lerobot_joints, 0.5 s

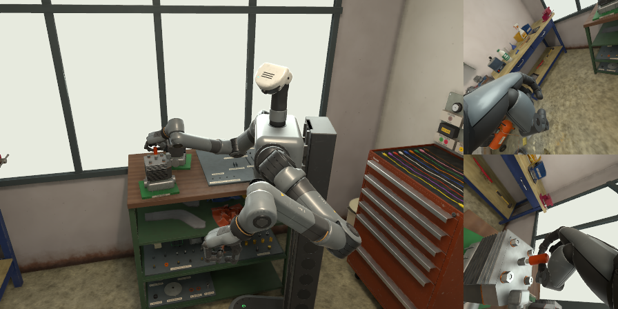R joints 24 39 -21 110 2 -86 20, 626 -323 218, 14 -49 -86, 99 3 15, 3, tips 14 32 107, 25 58 109, 6 45 63, -14 43 57. L joints -47 36 78 139 98 -93 -20, 217 511 284, 0 0 -100, -98 19 0, 10, tips 18 -28 107, 26 -65 109, 6 -44 75, -13 -40 67. Torso joints 727. Camera 151 1247 957, 5 -90 -43, -100 -6 2
{"right_j1.pos": 24.1, "right_j2.pos": 38.8, "right_j3.pos": -20.7, "right_j4.pos": 110.0, "right_j5.pos": 1.6, "right_j6.pos": -86.1, "right_j7.pos": 20.1, "right_grip.pos": 3, "right_thumb_x.pos": 13.7, "right_thumb_y.pos": 32.2, "right_thumb_z.pos": 106.9, "right_index_x.pos": 24.9, "right_index_y.pos": 57.7, "right_index_z.pos": 109.2, "right_middle_x.pos": 5.6, "right_middle_y.pos": 45.1, "right_middle_z.pos": 63.1, "right_ring_x.pos": -13.6, "right_ring_y.pos": 43.0, "right_ring_z.pos": 56.6, "left_j1.pos": -47.4, "left_j2.pos": 36.1, "left_j3.pos": 77.9, "left_j4.pos": 138.8, "left_j5.pos": 98.0, "left_j6.pos": -92.8, "left_j7.pos": -19.7, "left_grip.pos": 11, "left_thumb_x.pos": 17.6, "left_thumb_y.pos": -27.8, "left_thumb_z.pos": 107.4, "left_index_x.pos": 25.6, "left_index_y.pos": -65.0, "left_index_z.pos": 109.0, "left_middle_x.pos": 5.6, "left_middle_y.pos": -43.8, "left_middle_z.pos": 74.6, "left_ring_x.pos": -13.1, "left_ring_y.pos": -40.3, "left_ring_z.pos": 66.7, "t1.pos": 727.2}

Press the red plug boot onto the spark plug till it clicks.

{"right_j1.pos": 23.9, "right_j2.pos": 38.8, "right_j3.pos": -20.6, "right_j4.pos": 110.0, "right_j5.pos": 1.5, "right_j6.pos": -86.0, "right_j7.pos": 20.1, "right_grip.pos": 7, "right_thumb_x.pos": 13.2, "right_thumb_y.pos": 29.2, "right_thumb_z.pos": 106.9, "right_index_x.pos": 24.9, "right_index_y.pos": 59.7, "right_index_z.pos": 109.4, "right_middle_x.pos": 5.6, "right_middle_y.pos": 44.6, "right_middle_z.pos": 63.5, "right_ring_x.pos": -13.4, "right_ring_y.pos": 42.6, "right_ring_z.pos": 56.6, "left_j1.pos": -47.4, "left_j2.pos": 36.0, "left_j3.pos": 77.8, "left_j4.pos": 138.9, "left_j5.pos": 98.0, "left_j6.pos": -92.8, "left_j7.pos": -19.8, "left_grip.pos": 11, "left_thumb_x.pos": 17.6, "left_thumb_y.pos": -27.6, "left_thumb_z.pos": 107.5, "left_index_x.pos": 25.4, "left_index_y.pos": -65.1, "left_index_z.pos": 108.7, "left_middle_x.pos": 5.6, "left_middle_y.pos": -43.9, "left_middle_z.pos": 74.2, "left_ring_x.pos": -13.1, "left_ring_y.pos": -40.2, "left_ring_z.pos": 66.8, "t1.pos": 727.3}
